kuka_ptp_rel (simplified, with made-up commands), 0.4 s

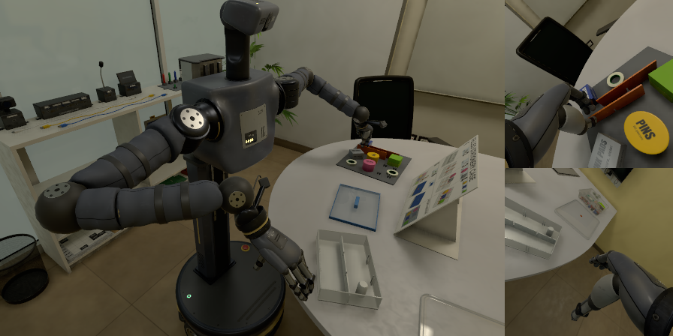R joints 49 81 -52 133 61 -63 41, 440 -281 175, 0 0 -100, 97 26 0, 96, tips 15 -12 123, 21 106 124, 4 106 125, -13 107 122, -28 104 102. L joints 94 112 -119 98 39 -64 98, 241 736 56, -1 6 -100, 2 -100 -6, 9, tips 15 -35 124, 23 -59 125, 7 -59 125, -10 -40 66, -22 -39 59. Torso joints 644. Base. Camera 653 -647 705, -55 66 -52, 76 65 2

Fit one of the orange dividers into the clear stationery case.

R: PTP_REL {A1 0.08, A2 -0.17, A3 0.02, A4 0.01, A5 -0.04, A6 -0.22, A7 0.06}
L: PTP_REL {A1 -0.09, A2 -0.67, A3 -1.19, A4 -0.75, A5 -0.22, A6 0.97, A7 0.99}
L: GRIP(0.0)
L: SET_thumb({thumb_x 0.1, thumb_y -4.5, thumb_z 0.5})
L: SET_index({index_x 0.1, index_y 4.5, index_z 0.1})
L: SET_middle({middle_x -0.5, middle_y 5.8, middle_z 0.2})
